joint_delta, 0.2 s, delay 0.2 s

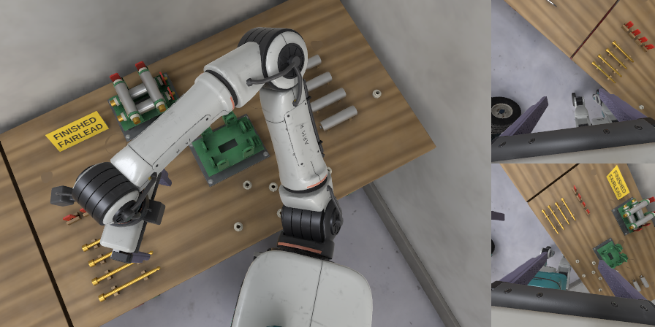R joints 151 39 -112 107 -41 97 -119, 334 -170 367, 0 0 -100, 0 -100 0, 128. L joints 118 38 -94 103 115 -98 66, 414 154 267, -1 0 -100, 0 -100 0, 128. Torso joints 383. Base. Camera 145 -127 1128, 6 -23 -97, -97 -24 -1

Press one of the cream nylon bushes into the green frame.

R502502500502500500501500 L501498501501500500503500 B497500456
